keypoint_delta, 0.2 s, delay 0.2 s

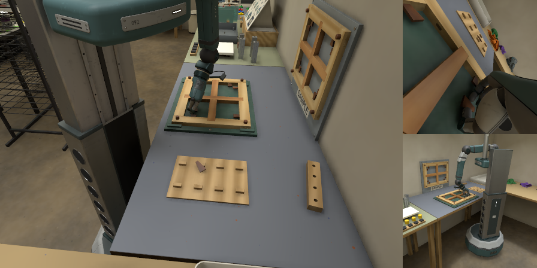R -32 555 867, -28 96 6, -21 0 -98, 7, tips 17 31 106, 18 62 108, 6 43 74. Base. Camera 1366, 1 62 79, 100 -1 0

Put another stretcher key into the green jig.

R500500500499500496501500505t500502500i501496500m500500500 B500500500
